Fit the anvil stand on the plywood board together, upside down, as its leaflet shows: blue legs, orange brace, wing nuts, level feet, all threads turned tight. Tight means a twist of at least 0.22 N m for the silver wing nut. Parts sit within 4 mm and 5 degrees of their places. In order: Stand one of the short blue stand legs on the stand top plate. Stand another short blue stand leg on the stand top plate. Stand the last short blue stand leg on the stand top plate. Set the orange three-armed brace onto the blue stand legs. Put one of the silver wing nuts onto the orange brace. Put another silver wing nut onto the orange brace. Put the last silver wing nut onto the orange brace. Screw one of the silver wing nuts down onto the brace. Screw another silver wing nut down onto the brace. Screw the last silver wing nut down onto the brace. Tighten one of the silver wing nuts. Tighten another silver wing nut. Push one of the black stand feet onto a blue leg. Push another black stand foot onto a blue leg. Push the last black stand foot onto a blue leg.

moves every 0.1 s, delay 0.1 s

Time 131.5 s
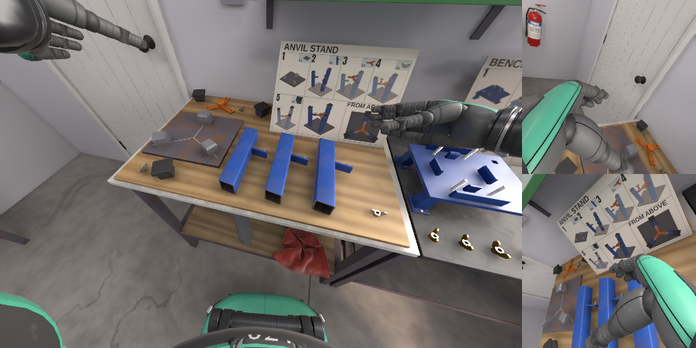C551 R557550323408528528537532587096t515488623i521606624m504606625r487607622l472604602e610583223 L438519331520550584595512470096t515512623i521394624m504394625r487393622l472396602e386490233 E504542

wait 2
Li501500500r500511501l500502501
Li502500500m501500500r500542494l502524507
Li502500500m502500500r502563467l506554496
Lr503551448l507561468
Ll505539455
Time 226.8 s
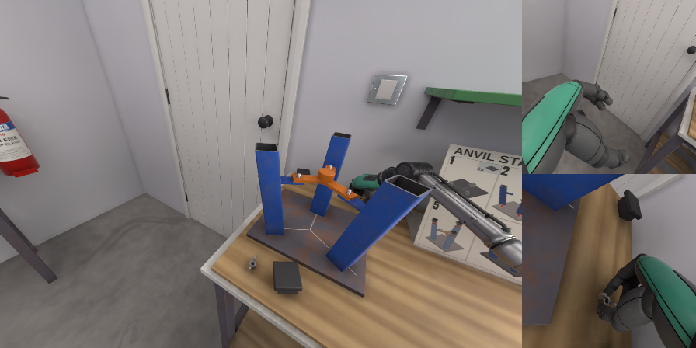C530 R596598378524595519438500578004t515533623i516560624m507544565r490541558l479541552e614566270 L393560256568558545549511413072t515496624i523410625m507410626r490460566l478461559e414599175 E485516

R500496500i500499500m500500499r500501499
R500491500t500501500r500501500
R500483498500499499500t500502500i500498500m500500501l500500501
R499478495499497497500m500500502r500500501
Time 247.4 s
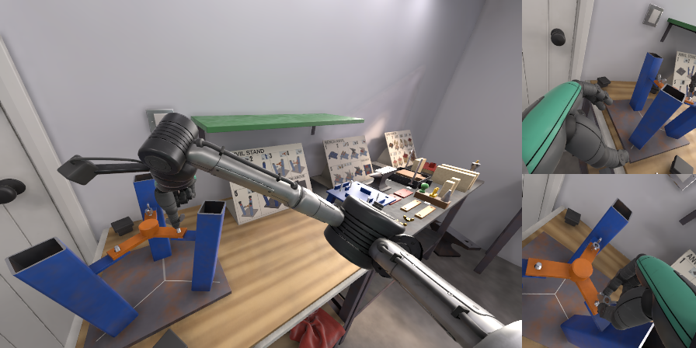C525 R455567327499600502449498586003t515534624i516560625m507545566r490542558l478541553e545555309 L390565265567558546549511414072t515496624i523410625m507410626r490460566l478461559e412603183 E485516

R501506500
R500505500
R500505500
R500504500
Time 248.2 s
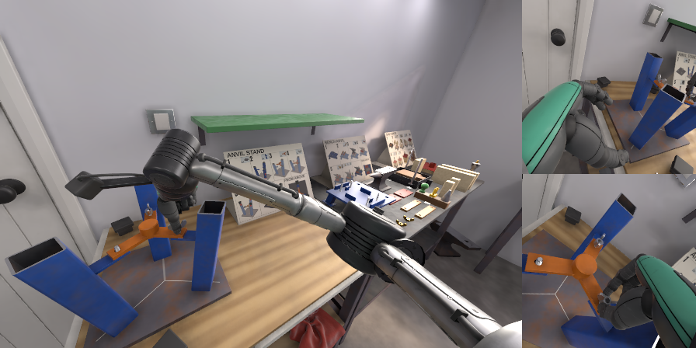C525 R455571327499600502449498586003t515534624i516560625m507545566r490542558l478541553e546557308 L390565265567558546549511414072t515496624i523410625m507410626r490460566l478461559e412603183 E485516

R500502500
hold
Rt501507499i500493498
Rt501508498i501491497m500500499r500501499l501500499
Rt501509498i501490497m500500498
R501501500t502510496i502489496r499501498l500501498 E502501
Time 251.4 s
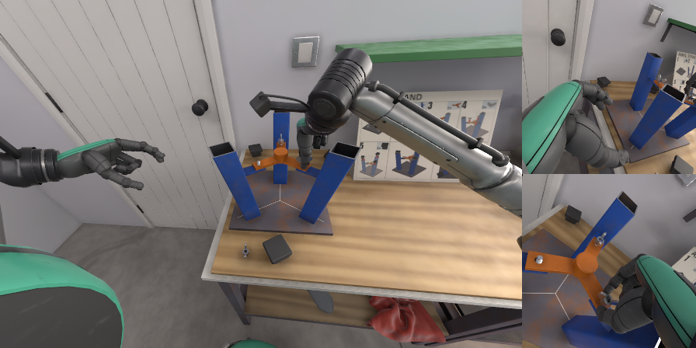C541 R522565336501600502509498600011t515529624i515565625m507544568r490541560l478541554e586551268 L433559323581558498490511401072t515496624i523410625m507410626r490460566l478461559e403597244 E521532

R499487498500499500500t500496500i500504500m500498504r501498504l501500502
R497481496499498500500t500498500i500501500l500500502
R493479491498493501500m499500502r500500502
R489480486497488502500m499501501r499501502l500499502
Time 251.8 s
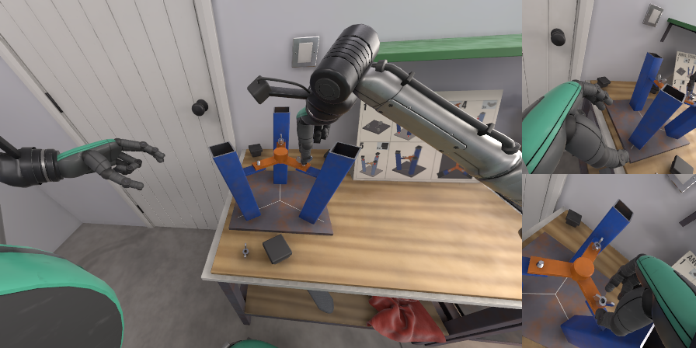C541 R520558334500600501504499600016t515525624i515569625m507542572r491539565l478540559e585548269 L433559323581558498490511401072t515496624i523410625m507410626r490460566l478461559e403597244 E521532

R485487479496482502500m500501501
R481493474496478502500m500501501r500501501
R479501472496475501500
R479508472496474500500m500501501
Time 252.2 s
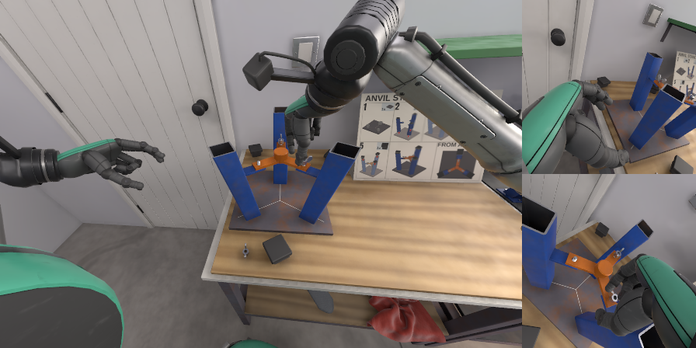C541 R513555324499600495473504596016t515525624i515569625m506543573r490540566l478539560e585549268 L433559323581558498490511401072t515496624i523410625m507410626r490460566l478461559e403597244 E521532

R479515474497473500500
R479520475498473500500e502514496
R479524477499473500500
R479527478500473500500
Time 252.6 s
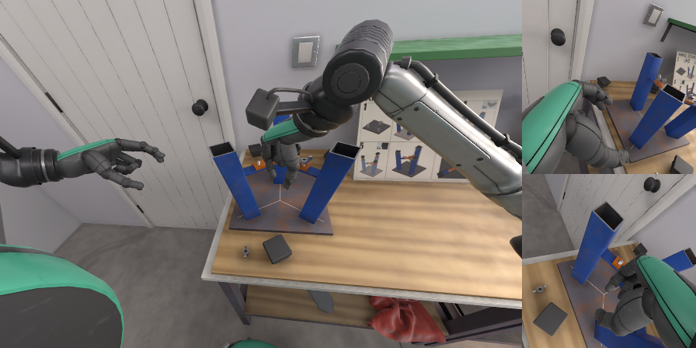C541 R504563312502600492437507577016t515525624i515569625m506543574r490540566l478539560e585555267 L433559323581558498490511401072t515496624i523410625m507410626r490460566l478461559e403597244 E521532

R478530480500473501500
R477532482501474501500
R477536483501474501500
R477538485502473502500
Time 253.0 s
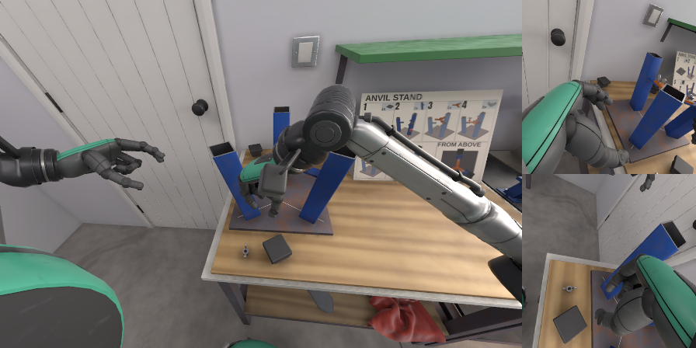C541 R494577304505600495412506547016t515525624i515569625m506543574r490540566l478539560e582564265 L433559323581558498490511401072t515496624i523410625m507410626r490460566l478461559e403597244 E521532

R478541490502474503500
R480543494502475503500
R483542498502478503500
R487539501502481502500
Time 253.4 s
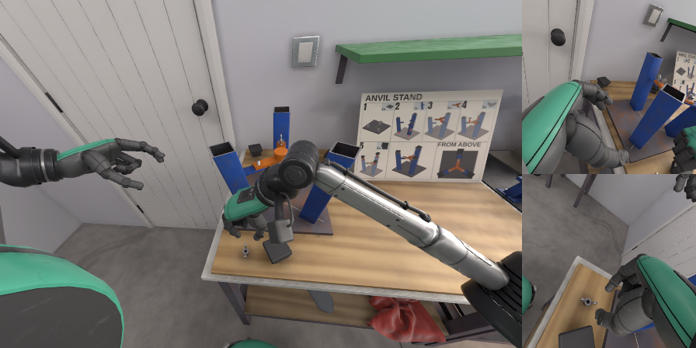C541 R486593301502600498401503515016t515525624i515569625m506543574r490540566l478539560e579571264 L433559323581558498490511401072t515496624i523410625m507410626r490460566l478461559e403597244 E521532

R492530502501486502500
R496519502501492502500
R499510502501496501500
hold
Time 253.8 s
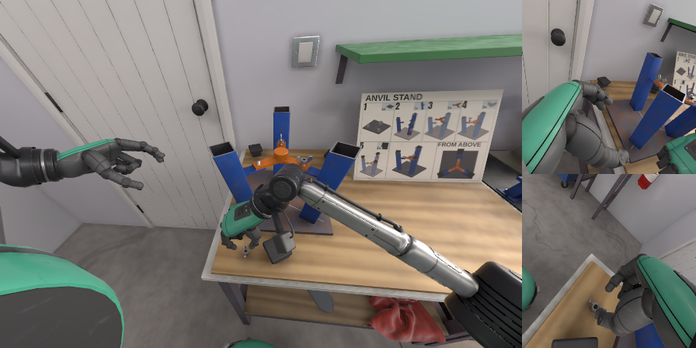C541 R483605302500600500400500496016t515525624i515569625m506543574r490540566l478539560e575576262 L433559323581558498490511401072t515496624i523410625m507410626r490460566l478461559e403597244 E521532

R500499500
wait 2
R501502500
R503505500
R504510500
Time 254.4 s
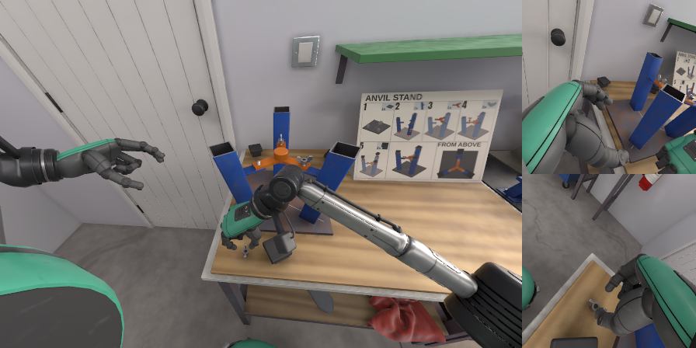C541 R483606303500600500400500496016t515525624i515569625m506543574r490540566l478539560e575576262 L433559323581558498490511401072t515496624i523410625m507410626r490460566l478461559e403597244 E521532

R504514500500501500500
R503515500
R501513500
R500509500
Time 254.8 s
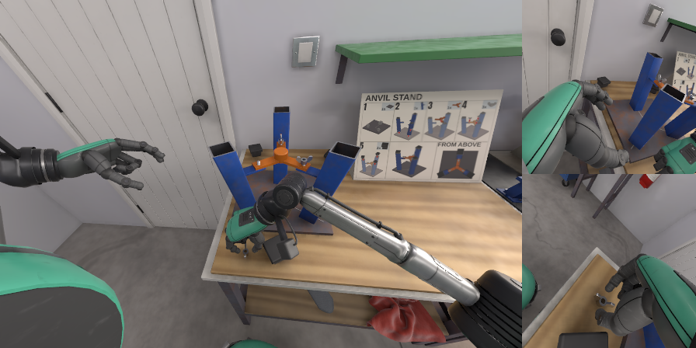C541 R484611303500600500400500497016t515525624i515569625m506543574r490540566l478539560e576578260 L433559323581558498490511401072t515496624i523410625m507410626r490460566l478461559e403597244 E521532

R500506500
hold
hold
R500500500i500499500
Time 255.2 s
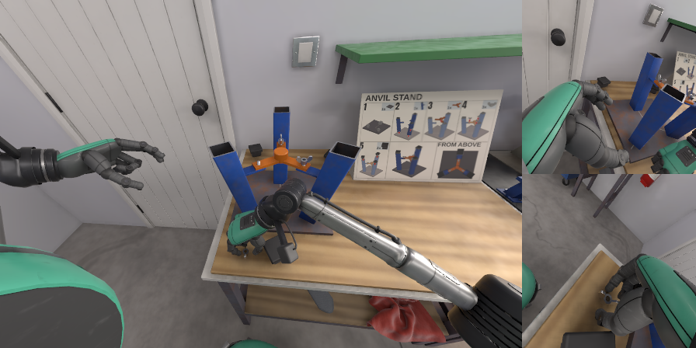C541 R484614303500600500400500497016t515525624i515569625m506543574r490540566l478539560e576579260 L433559323581558498490511401072t515496624i523410625m507410626r490460566l478461559e403597244 E521532

Rt500504500i500495500
hold
Ri500495500
Rt500503501i500494500
Ri501494500
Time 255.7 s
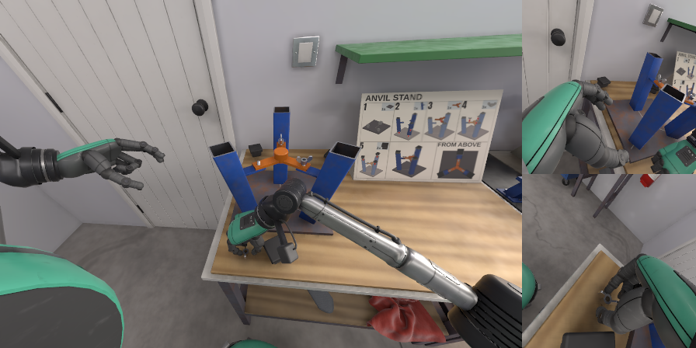C541 R484614303500600500400500497011t515528624i515565626m506543574r490540566l478539560e576579260 L433559323581558498490511401072t515496624i523410625m507410626r490460566l478461559e403597244 E521532

Rt500504500i501494500
R500501500t500506500i501493500
Ri501494500
R500500500t500501499i500497499
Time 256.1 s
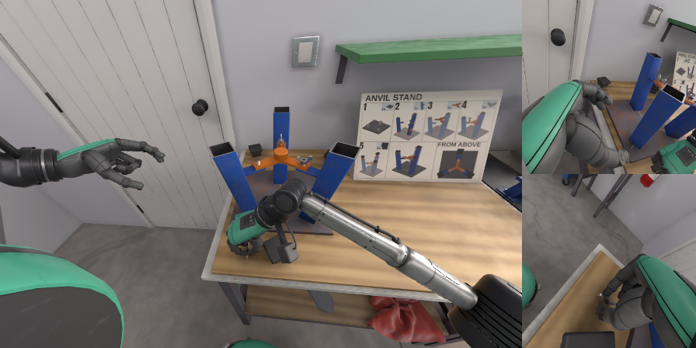C541 R484614303500600500400500497004t515532625i516558626m506543574r490540566l478539560e576579260 L433559323581558498490511401072t515496624i523410625m507410626r490460566l478461559e403597244 E521532

R500497500t500506498i501493497m500500499r500500499l501500499
R501491500t501511496i502488495m500500497r500500497l501500497
R502481500499500500500t501511497i501491497
R504473500499501500500t501507498i501495498m500500497r500500497l501500497
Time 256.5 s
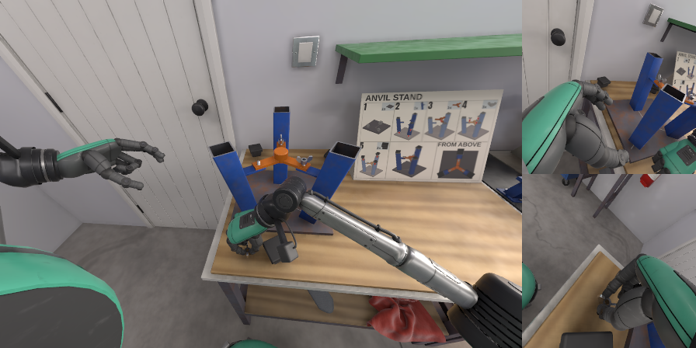C541 R485611303500600500400500497002t515533624i516556625m506544572r490540564l479539558e576578260 L433559323581558498490511401072t515496624i523410625m507410626r490460566l478461559e403597244 E521532

R508465501499502501500m500500497r500500497l500500497
R514459502498504501500m500500497
R521455505497506501500i501493498m500500497r500500497l500501498e514481505
R525453507496507500500t501508498i501492498m500500497l500501498
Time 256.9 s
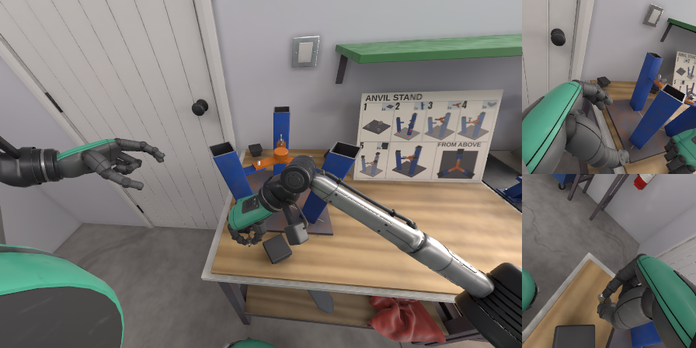C541 R489595303499600498400499501002t515533624i517557625m507544569r490540561l479539555e580572263 L433559323581558498490511401072t515496624i523410625m507410626r490460566l478461559e403597244 E521532

R525452512497509499500t501509497i501491497m500500497r500501497
R523453516497510497500t501510497i501489496m500500497l500501498
R519455523498512496500t502512497i502488496
R514458529499515495500t502513496i502487495m500501498r499501498
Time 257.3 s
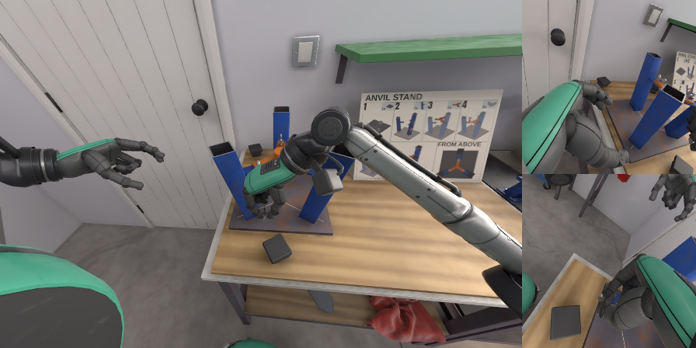C541 R498577308499600494401500513002t515533624i516556625m507544565r491541558l479540553e583564265 L433559323581558498490511401072t515496624i523410625m507410626r490460566l478461559e403597244 E521532

R508462536500517495500t501509497i501492497m500501498l500501499
R501468540501518496500t501505498i500495498m500501499r499501499
R492477542503519498500t501506498m500500501r500501500
R485486540505518500500t501508498i501493498m500500501
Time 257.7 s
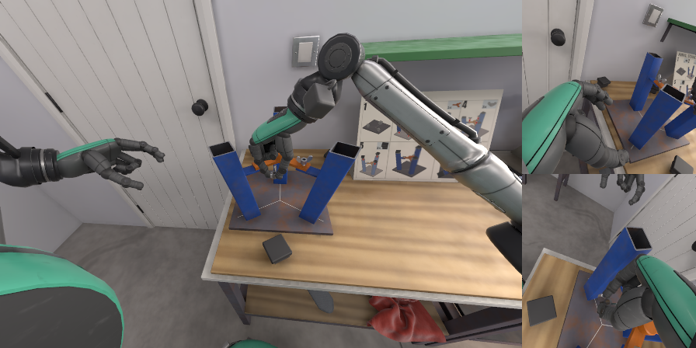C541 R502559325504600493409507540003t515533624i516557625m507545563r490542556l478542551e576548273 L433559323581558498490511401072t515496624i523410625m507410626r490460566l478461559e403597244 E521532

R482496532506514502500t501509498i501491497
R484503522505509503500t502510497i502489496m500500499r500501499
R490507512504505502500t501511497i502488496
R496507505t501513496i502487495
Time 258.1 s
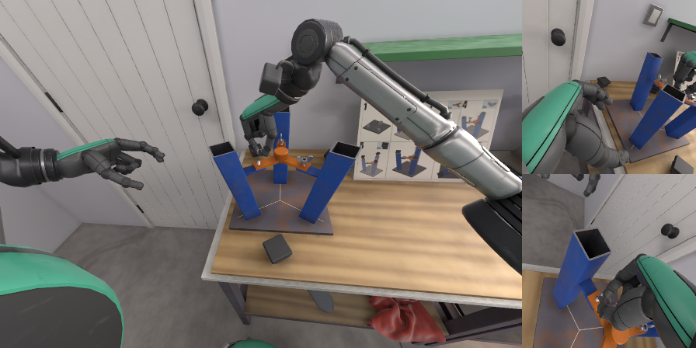C541 R495558337501600499417502556002t515533624i516557625m507545564r490543556l478542551e570546275 L433559323581558498490511401072t515496624i523410625m507410626r490460566l478461559e403597244 E521532

R499505501501501501500t501511497i502489496
Rt501506498i501494498
Rt501505499i501495499m500500501r500500501
Rr500499501l501499501
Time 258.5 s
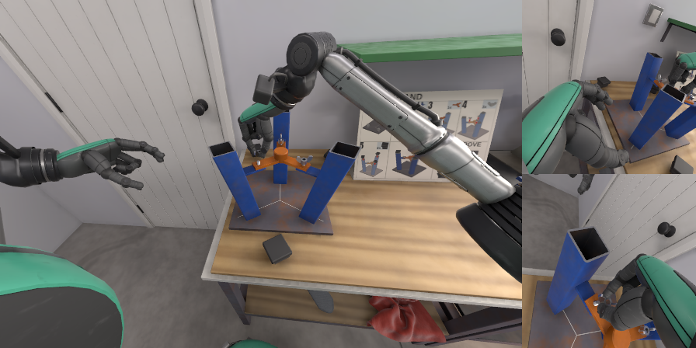C541 R494559338500600500418500558003t515533624i516556625m507545563r490543556l478542551e570547275 L433559323581558498490511401072t515496624i523410625m507410626r490460566l478461559e403597244 E521532

R499500499m500500502
R498502499502500502500r500499501e504501499
R496505499503499503500
R498507499
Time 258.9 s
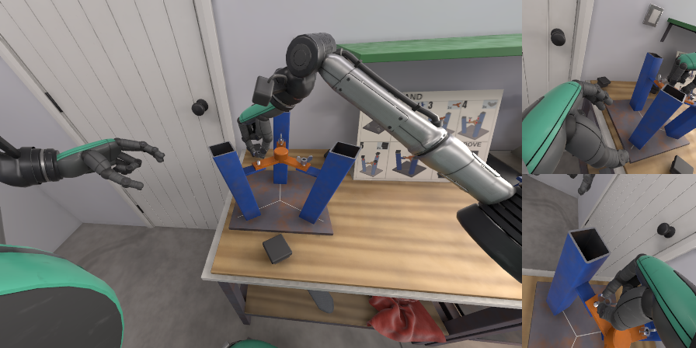C541 R494560338499600501418499558003t515533624i516557626m507545565r490542557l479541552e571547274 L433559323581558498490511401072t515496624i523410625m507410626r490460566l478461559e403597244 E521532

R499507499501500501500
R500505500
R500504500
R500503500
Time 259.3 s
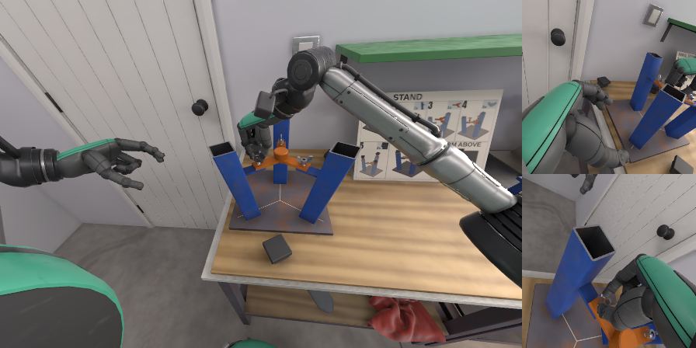C541 R493563338497600503418496557003t515533624i516557626m507545565r490542558l479541552e573550273 L433559323581558498490511401072t515496624i523410625m507410626r490460566l478461559e403597244 E521532

R500503500
R500503499
R500503499
R500503500
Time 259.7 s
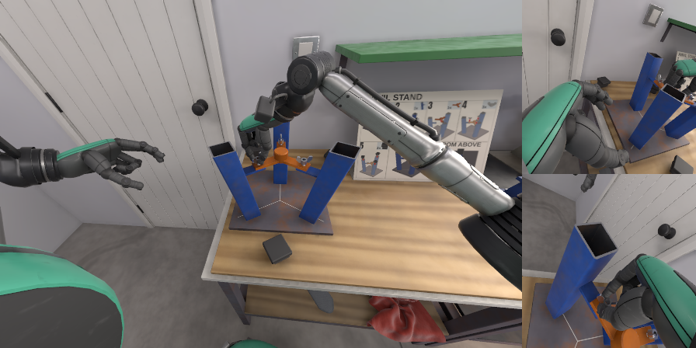C541 R493564338497600503418496557003t515533624i516557626m507545565r490542558l479541552e573550273 L433559323581558498490511401072t515496624i523410625m507410626r490460566l478461559e403597244 E521532

R500502500t501506498i500494498l500500501
hold
hold
hold
Lt517493501i501491498m500496500r500500502
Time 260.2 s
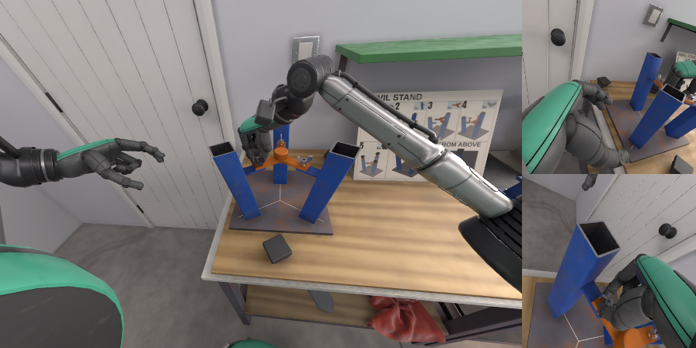C541 R493565338497600503418496557001t516534624i516555625m507545565r490542558l478541553e573551273 L433559323581558498490511401072t515496624i523410625m507410626r490460566l478461559e403597244 E521532

Lt544468494i502475492m499484500r499500517l500501506
Lt555442478i502460482m499460494r496474548l497492530
Lt537425460i502464481m498452485r493422546l487458544
Lt499429455i501474481m498462482r493402515l480425523
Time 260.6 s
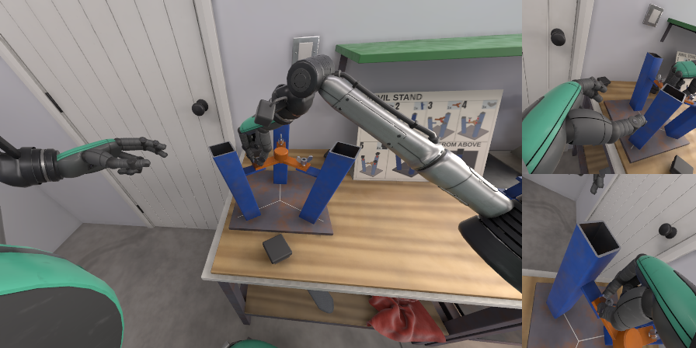C541 R493565338497600503418496557001t516534624i516555625m507545565r490542558l478541553e573551273 L433559323581558498490511401057t575443605i526371610m505371621r487434616l476452592e403597244 E521532

Lt484455470m499481487r496423484l483431499
Lt486481488i500495495m500490491r500475488l493464488
Lt494497500i497509509m500502501r500497497l498490493
Lt496513509i491539526m499536518r501526514l500504503
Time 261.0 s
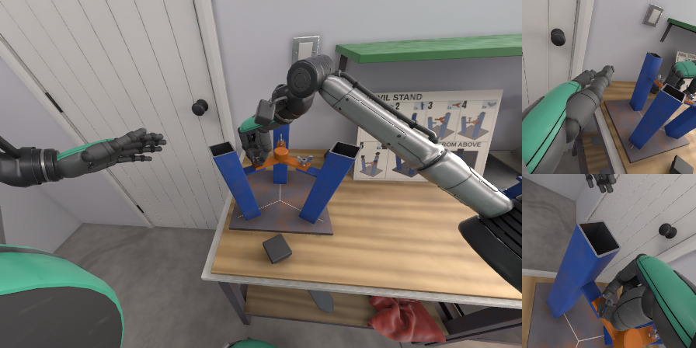C541 R493565338497600503418496557001t516534624i516555625m507545565r490542558l478541553e573551273 L433559323581558498490511401028t560399577i526361602m504352607r483363606l459385593e403597244 E521532

Lt488527512i491571527m500587507r504568509l506535512
Lt477540507i495579514m502594470r507591475l516569495
Lt468544497i499551501m502563453r506568450l517567466
Lt477529494i501522497r503528454l506539457
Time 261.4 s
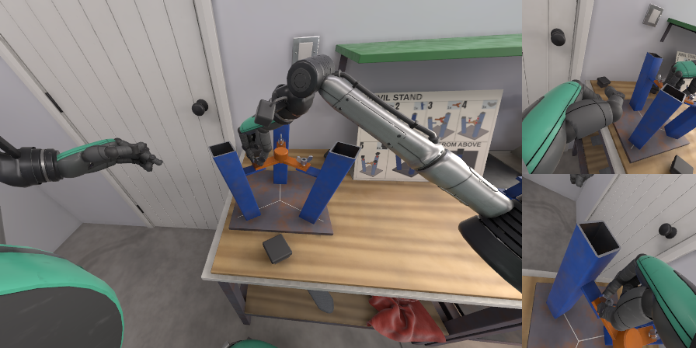C541 R493565338497600503418496557001t516534624i516555625m507545565r490542558l478541553e573551273 L433559323581558498490511401000t542430588i516437628m505448600r488448601l473440598e403597244 E521532

Lt485517494i500505499l504510474
Lt496504497i500504499m500501494r500500494l504500494
Rt500505499i500496499 Lt498502498i500502499m500500496l501499497
Rt500502500i500499500 Lt498502498i500503499
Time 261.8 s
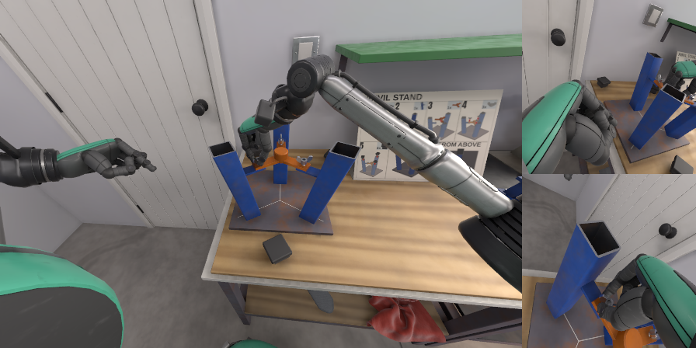C541 R493565338497600503418496557001t516534624i516555626m507545565r490542558l478541553e573551273 L433559323581558498490511401000t523454582i517449625m506457576r490460567l478462562e403597244 E521532

Rt500499500i500501500 Li500503499
R500501501t500499500i500501500 Li500504499
Rt500498500i500502500 Lt500501500i500502500
Rt500498500i500503500
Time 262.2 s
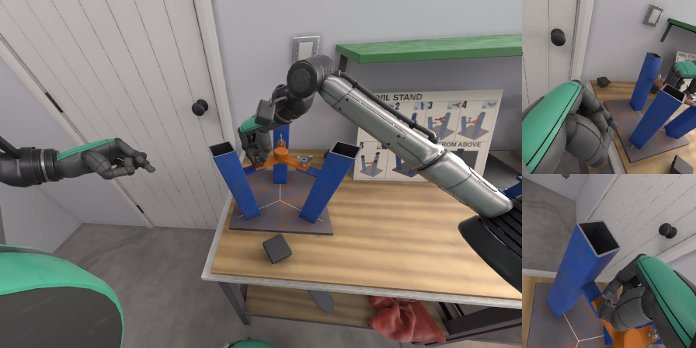C541 R493565338497600503418496557004t516532624i516557626m507545565r490542558l478541553e573551273 L433559323581558498490511401000t521456580i517452624m506457575r490460567l477461560e403597244 E521532

Rt500494500i499507500m500500501r500500501l500500501
Rt500494500i499508500m500500502r500499504l501498503
Rt500496500m500498505r500499504
Rt499500500r500500504l501498503
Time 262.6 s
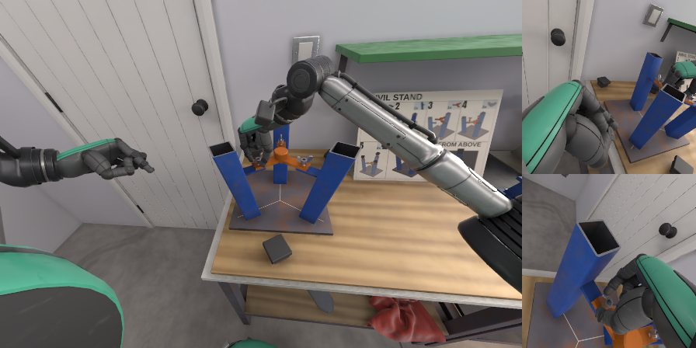C541 R493565338497600503418496557013t516526624i515564626m507545567r490541560l479540555e573551273 L433559323581558498490511401000t521456580i517454624m506457575r490460567l477461560e403597244 E521532

R500499499t499500500i500503500m499501504r500501503l500500502 L501499501
R500496499t500499500i500503500m499500502r500500502l500500502 L504498505501502501500
R501491499m500500502r500500502 L510497511502504503500
R503484498499501501500t500498500i500502499m500500502l500500502 L519494521503506507500
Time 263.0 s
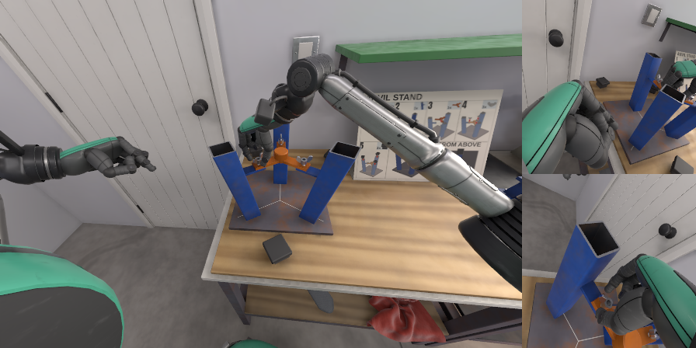C541 R493564338497600503418496557015t515526624i515568626m506544572r490541564l479539558e573550273 L435558325580560496487512402000t521456580i517454624m506457575r490460567l477461560e402595246 E521532

R507479496498501502500m500500502r500499502 L528491529505508509500
R515477490497503505500i500502500 L536489533507510511500
R524477482496506509500 L542488534509510513500
R534478475494508512500 L547488532510509514500
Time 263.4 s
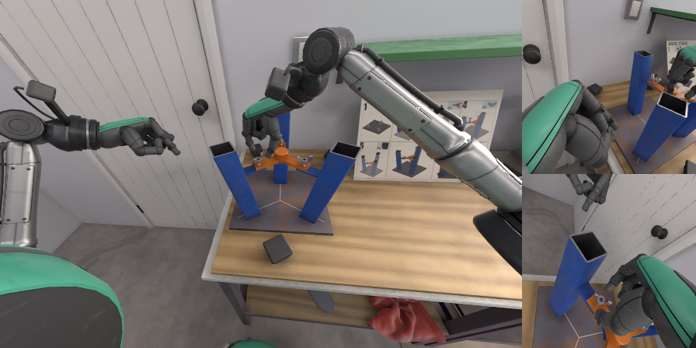C541 R499554333489599500422492562018t515524624i515570625m506544574r490540566l479539559e579549271 L450555339568573491470517406000t521456580i517454624m506457575r490460567l477461560e394584262 E521532

R541480472493509514500 L549489529510508515500
R545482471494510514500e541515471 L548490525510506514500
R546483471495510513500 L546492521510504513500
R544485473495510511500 L541494516509502511500
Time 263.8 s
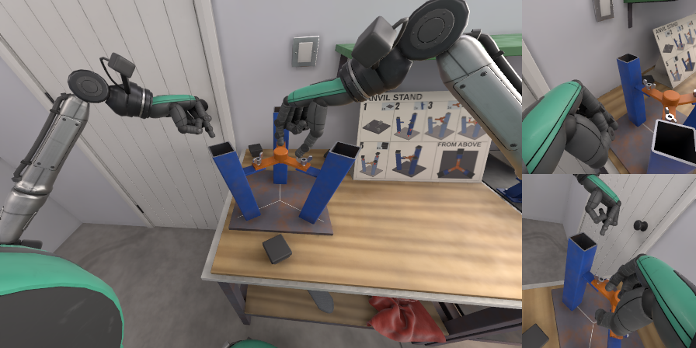C541 R514547323471596496433483572018t515524624i515570625m506544574r490540566l479539559e591554263 L466552349552585494457520412000t521456580i517454624m506457575r490460567l477461560e388568274 E521532

R541488475495510510500 L536496513509501509500e513482529
R542490475496510510500 L539499513509501510500e530506536
R546491475496512510500 L547501513510501512500
R550493473496513510500 L552503512512501513500
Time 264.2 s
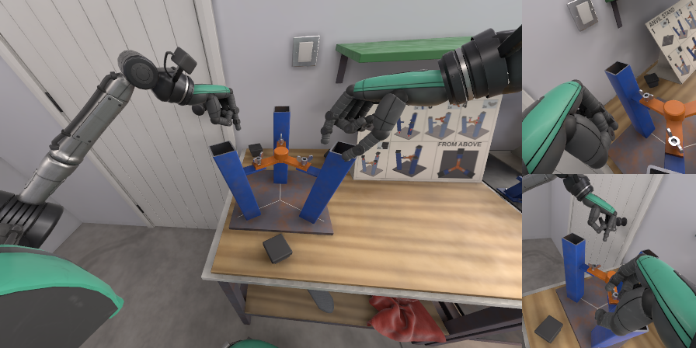C541 R535541310454589497451477584018t515524624i515570625m506544574r490540566l479539559e609561243 L485552357534594506451523416000t521456580i517454624m506457575r490460567l477461560e398559292 E521532

R551496472496513511500 L552507509513501514500
R550499472497514511500 L544510505511500512500
R550501472497515511500 L533512503509500508500
R547504473497515510500 L520512502506500505500
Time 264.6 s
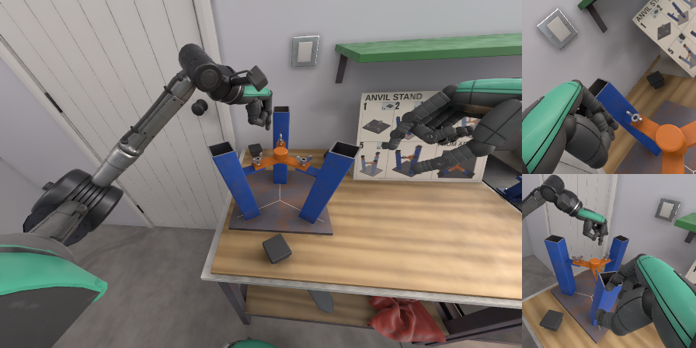C541 R556540299441580505474475593018t515524624i515570625m506544574r490540566l479539559e618564217 L502556361518596520445526421000t521456580i517454624m506457575r490460567l477461560e414561303 E521532

R543506475497514509500e501506440 L508510500
R541508475497513509500e491519453 L502506500
R542511475497514509500e482530463 L500503500
R543513473497515510500e475537470
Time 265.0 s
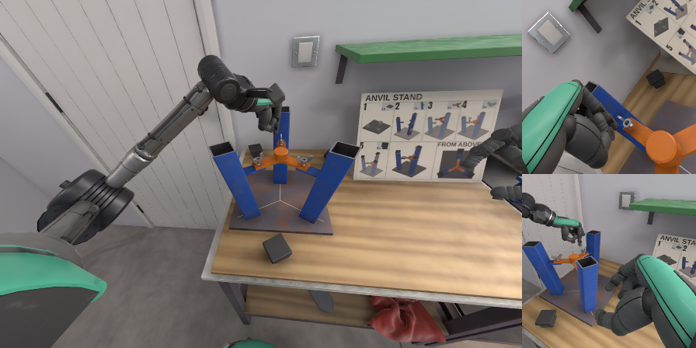C541 R572542290433573515494475597018t515524624i515570625m506544574r490540566l479539559e618568199 L505559361516596522445527421000t521456580i517454624m506457575r490460567l477461560e415562304 E521532

R545515471497516510500
R545517469497517509500
R544518467497517508500
R542518465497517507500
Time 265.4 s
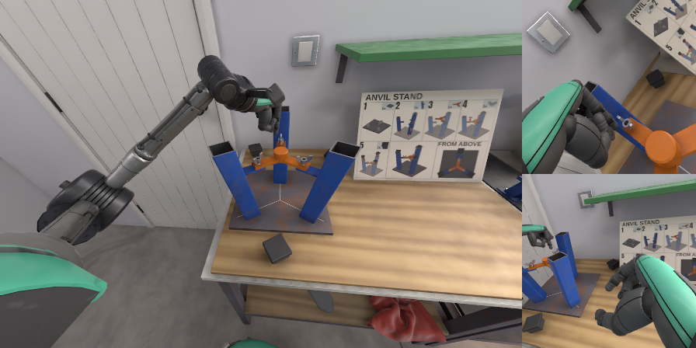C541 R591548278429563530522480595018t515524624i515570625m506544574r490540566l479539559e605584187 L504559361516596522445527421000t521456580i517454624m506457575r490460567l477461560e415562304 E521532

R541518464497517506500
R539516465497517505500
R535514467498515504500
R527512472498512503500
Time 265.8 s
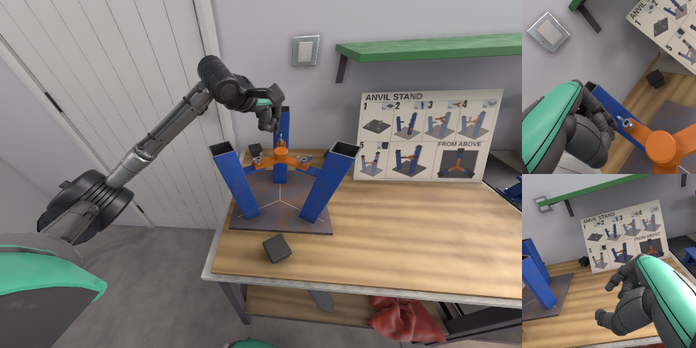C541 R608554264433558546547486587018t515524624i515570625m506544574r490540566l479539559e592593179 L505559361516596522445527421000t521456580i517454624m506457575r490460567l477461560e415562304 E521532

R519509480498509502500
R511505489499505501500
hold
hold
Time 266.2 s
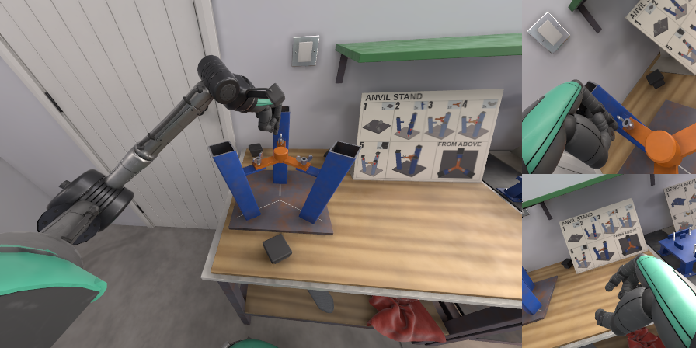C541 R615557257437557552556488582018t515524624i515570625m506544574r490540566l479539559e586595175 L505559361516596522445527421000t521456580i517454624m506457575r490460567l477461560e415562304 E521532

hold
L498507499
L496514499
L496514499
L499511501
